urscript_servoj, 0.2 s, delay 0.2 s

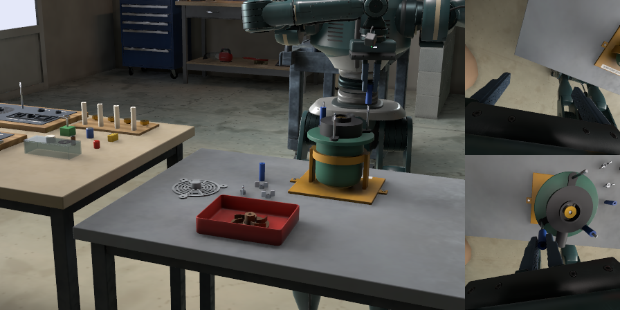R joints 94 7 -84 100 -85 96 82, 362 52 271, 0 -1 -100, 19 -98 1, 15. L joints 18 110 -7 128 112 -87 33, 299 373 310, 0 0 -100, 0 -100 0, 110. Torso joints 426. Base. Camera 2080 114 599, -93 -23 -29, -24 97 0
servoj([1.6427, 0.1190, -1.4612, 1.7377, -1.4806, 1.6813, 1.4387]) # right
rq_move(221) # right
servoj([0.3127, 1.9214, -0.1306, 2.2369, 1.9523, -1.5164, 0.5800]) # left
rq_move(0) # left
set_torso([0.426])
set_base([0.000, 0.000, 0.0000])

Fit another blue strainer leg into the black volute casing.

servoj([1.6358, 0.1181, -1.4673, 1.7419, -1.4877, 1.6746, 1.4419]) # right
rq_move(254) # right
set_base([0.000, 0.000, -0.0001])
